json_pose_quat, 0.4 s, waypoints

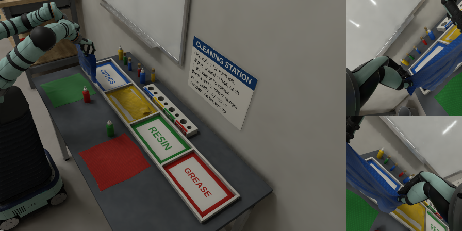R 563 -88 243, 1 6 -100, 100 -4 0, 1, tips 9 29 105, 18 37 104, 3 49 105. L 570 82 256, 0 0 -100, -100 4 0, 0, tips 13 -26 105, 18 -39 105, 3 -38 106. Base. Camera 95 -1402 1066, 47 56 -68, 80 -60 7
{"right": {"position": [0.563, -0.088, 0.243], "rotation": [0.018, -0.722, -0.691, -0.021], "gripper": 0.001, "thumb": [0.009, 0.029, 0.105], "index": [0.018, 0.037, 0.104], "middle": [0.003, 0.049, 0.105]}, "left": {"position": [0.570, 0.082, 0.256], "rotation": [0.001, -0.694, 0.720, 0.000], "gripper": 0.000, "thumb": [0.013, -0.026, 0.105], "index": [0.018, -0.039, 0.105], "middle": [0.003, -0.038, 0.106]}, "base": [0.000, 0.000, 0.000]}

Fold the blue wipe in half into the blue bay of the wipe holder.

{"right": {"position": [0.569, -0.088, 0.204], "rotation": [0.019, -0.734, -0.679, -0.023], "gripper": 0.000, "thumb": [0.013, 0.033, 0.104], "index": [0.018, 0.036, 0.103]}, "left": {"position": [0.576, 0.082, 0.220], "rotation": [0.001, -0.691, 0.723, -0.001], "thumb": [0.012, -0.031, 0.104], "index": [0.018, -0.037, 0.104], "middle": [0.003, -0.037, 0.105]}}
